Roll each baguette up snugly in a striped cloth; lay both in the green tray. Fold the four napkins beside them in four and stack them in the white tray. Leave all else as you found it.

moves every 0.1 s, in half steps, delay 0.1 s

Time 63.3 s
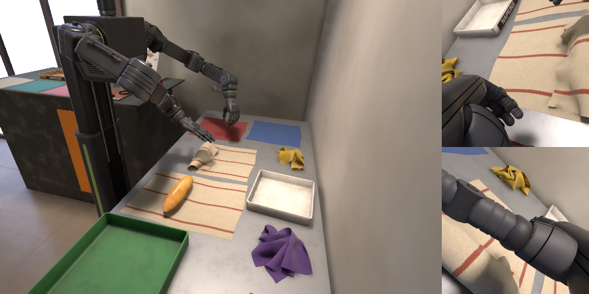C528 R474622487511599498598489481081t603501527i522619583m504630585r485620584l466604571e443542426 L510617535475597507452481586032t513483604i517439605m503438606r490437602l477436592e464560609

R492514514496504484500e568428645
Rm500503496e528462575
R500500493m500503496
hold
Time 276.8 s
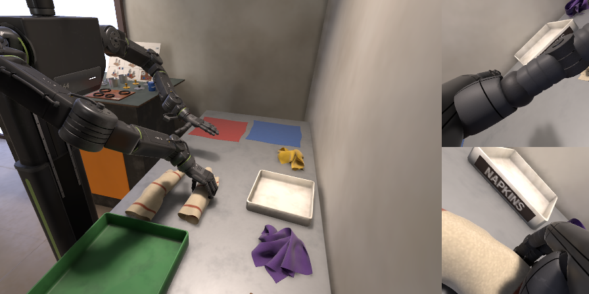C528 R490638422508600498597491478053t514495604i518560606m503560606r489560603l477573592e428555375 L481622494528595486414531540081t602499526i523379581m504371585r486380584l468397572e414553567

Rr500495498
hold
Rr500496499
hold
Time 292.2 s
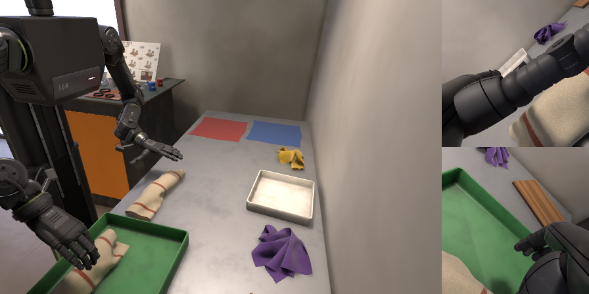C528 R426612339495600502596505474081t512489603i518586605m503589605r489590602l476588586e345526324 L446631449538592488413539530081t602499526i523379581m504371585r486380584l468397572e397590538

L454530433496496491500
L457532435496496491500e471526432
L460534437496494491500e478522431
L465532442496494491500
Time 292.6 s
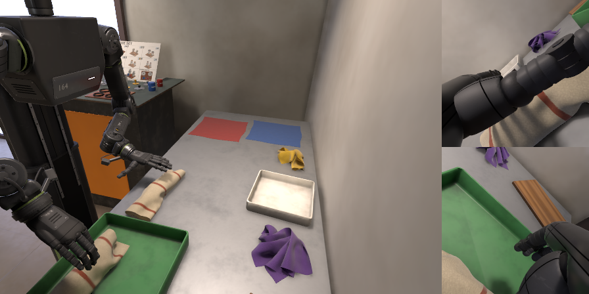C528 R426612339495600502596505474081t512489603i518586605m503589605r489590602l476588586e345526324 L439636437543590488414545526081t602499526i523379581m504371585r486380584l468397572e390596525

L468534451496496491500
L476532462497498494500
L484530476498498496500
L491526488
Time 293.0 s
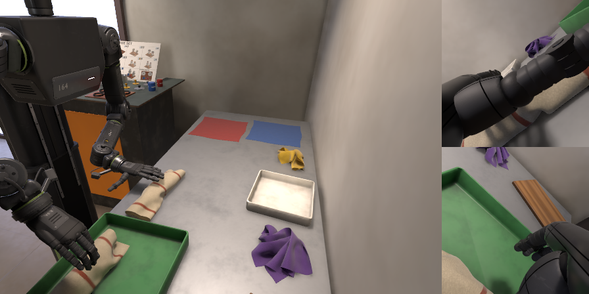C528 R426612339495600502596505474081t512489603i518586605m503589605r489590602l476588586e345526324 L434642429548587488416549523081t602499526i523379581m504371585r486380584l468397572e387599515

L496522495
L497518501
L497512501
hold
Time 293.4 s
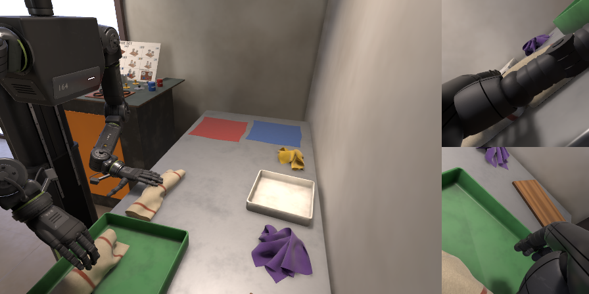C528 R426612339495600502596505474081t512489603i518586605m503589605r489590602l476588586e345526324 L434645428548587487416550523081t602499526i523379581m504371585r485379583l468397572e387599512

hold
L499502502
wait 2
L506502501
L512502500
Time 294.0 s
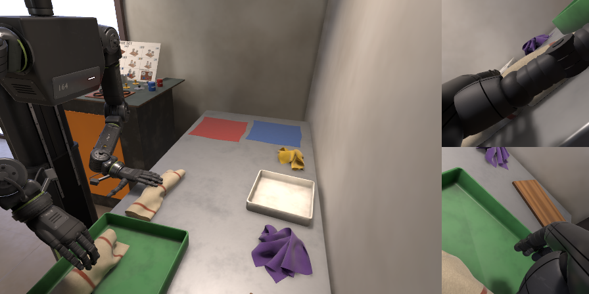C528 R426612339495600502596505474081t512489603i518586605m503589605r489590602l476588586e345526324 L434646427548587487416550522081t602499526i522379581m504371585r485378581l468397572e386599512

L518504497501500503500
L521502496
L524502495501500505500
L525502496
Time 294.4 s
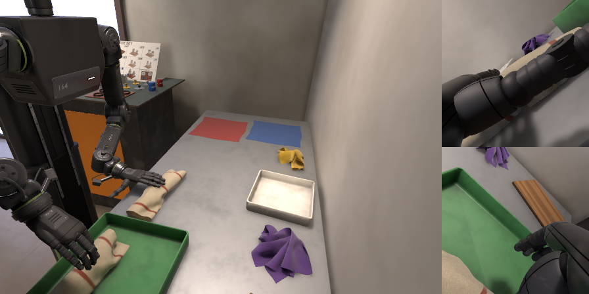C528 R425612339495600502596505474081t512489603i518586605m503589605r489590602l476588586e345526324 L436646427548587488416550523081t602499526i523378580m504371585r486378581l468397572e388599511

L525502496501500505500
L525502496501500505500
L525502496500500507500
L525504496500500507500
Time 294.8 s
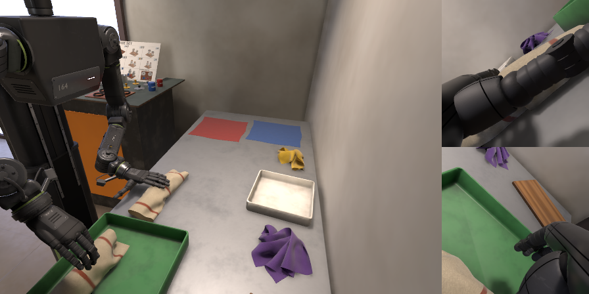C528 R425612339495600502596505474081t512489603i518586605m503589605r489590602l476588586e345526324 L440646425546588488415548523081t602499526i523378580m504371585r486378582l468396570e389599510

L523504497500500507500l500501501
L520504498
L514504499
hold
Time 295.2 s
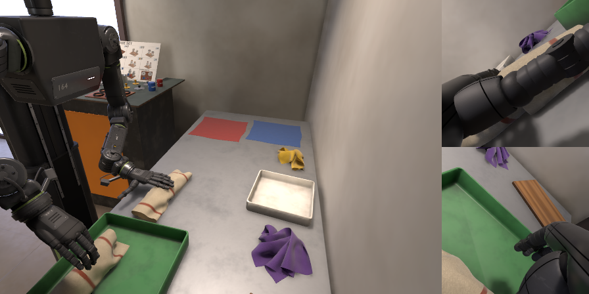C528 R425612339495600502596505474081t512489603i518586605m503589605r489590602l476588586e345526324 L444646425544589488414546523081t602499526i523378579m504371585r486378582l468395570e391600509

hold
L502504501500500504500
hold
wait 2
L506506501501500505500
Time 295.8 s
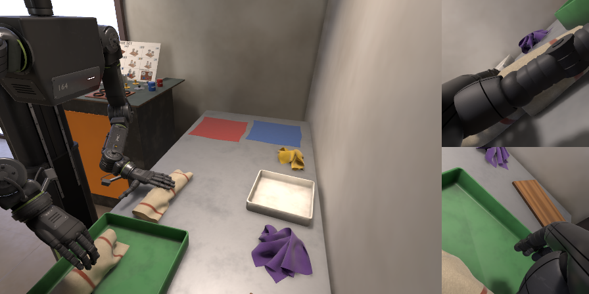C528 R425612339495600502596505474081t512489603i518586605m503589605r489590602l476588586e345526324 L444646424544589488414545523081t602499526i523378579m504371585r486378582l468395569e392600508

L514506499
L520506498500500507500
L525506496502500508500
L528508496501500510500
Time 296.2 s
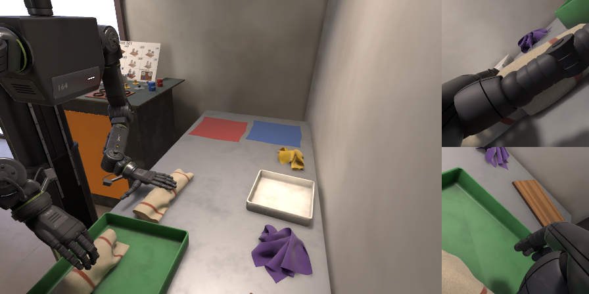C528 R425612339495600502596505474081t512489603i518586605m503589605r489590602l476588586e345526324 L446645424543590489414544524081t602499526i523377579m504371585r486378581l468394569e393600508

L528508496501500510500
L530510497501500510500
L529510498501500510500
L529512498501498510500e525498489
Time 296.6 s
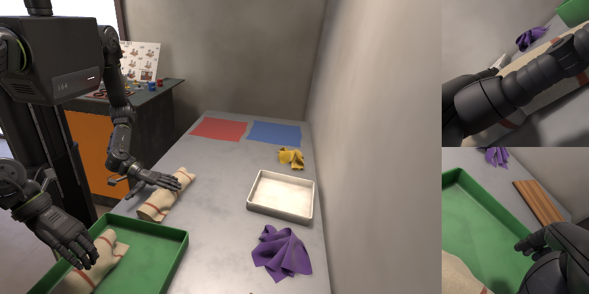C528 R425612339495600502596505474081t512489603i518586605m503589605r489590602l476588586e345526324 L450645422540591490412542524081t602499526i523376578m504371585r486379583l468394568e395600506

L527512497503498511500
L526514499
L523514500501500510500
hold
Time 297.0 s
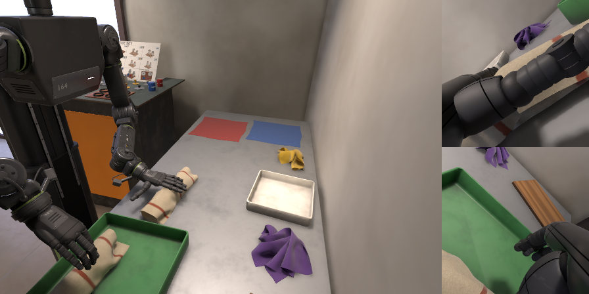C528 R425612339495600502596505474081t512489603i518586605m503589605r489590602l476588586e345526324 L454645421538592491411539524081t602499526i524376577m504371585r486379583l468394568e398599504

hold
hold
hold
hold
L509512505500498507500
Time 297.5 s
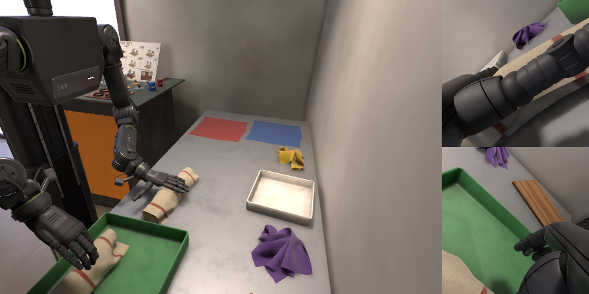C528 R425612339495600502596505474081t512489603i518586605m503589605r489590602l476588586e345526324 L456645421537593491411538525081t602499526i524376577m504371585r486379583l468394568e400599504

L515512502
L523510500501498510500
L526512499501500510500
L529512498502500513500
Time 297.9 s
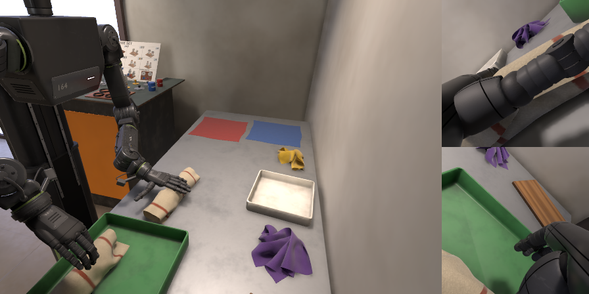C528 R425612339495600502596505474081t512489603i518586605m503589605r489590602l476588586e345526324 L458645420535593491410536525081t602499526i523377578m504371585r486380583l468395569e401599503

L528514500
L528516500501498510500
L526516499501498510500
L524516498501498510500
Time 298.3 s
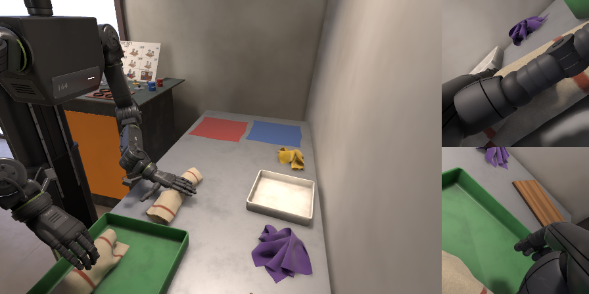C528 R425612339495600502596505474081t512489603i518586605m503589605r489590602l476588586e345526324 L462645419531595493409532525081t602499526i523377579m504371585r486380583l468395569e404599501

L524518498500500512500
L522518499501500510500
L522512499500500507500
L512502500500500504500
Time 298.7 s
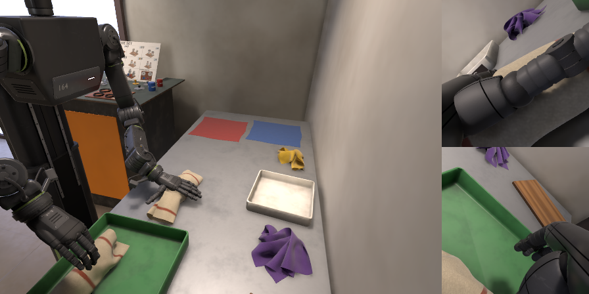C528 R426612339495600502596505474081t512489603i518586605m503589605r489590602l476588586e345526324 L466648419526596494407527525081t602499526i523379581m504371585r486380584l468396571e406598498

hold
hold
hold
hold
hold
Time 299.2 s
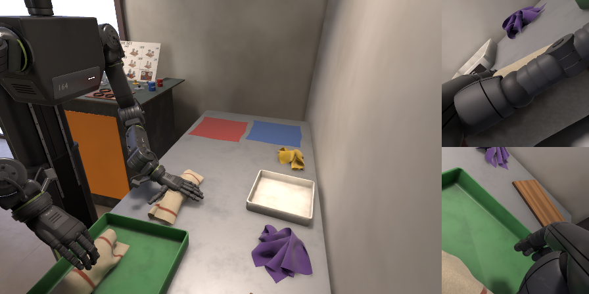C528 R426612339495600502596505474081t512489603i518586605m503589605r489590602l476588586e345526324 L467648418525597494407526525081t602499526i523379581m504371585r486380584l468396571e408598498

L501496503
L498492503
L492484505498500496500
L485476505497500494500
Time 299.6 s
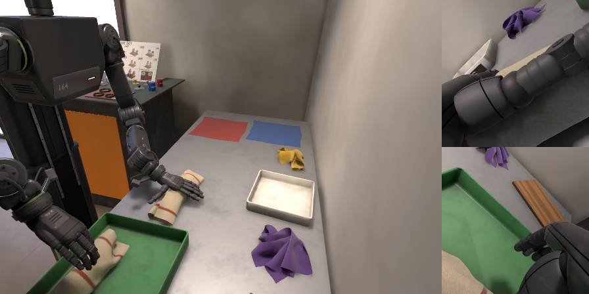C528 R426612339495600502596505474081t512489603i518586605m503589605r489590602l476588586e345526324 L467647418525597494407526525081t602499526i523379581m504371585r486380584l468396571e408598498

L472472509496500486500
L457474514495500481500
L445482519494500475500e462506533
L438488519491500472500e459506534
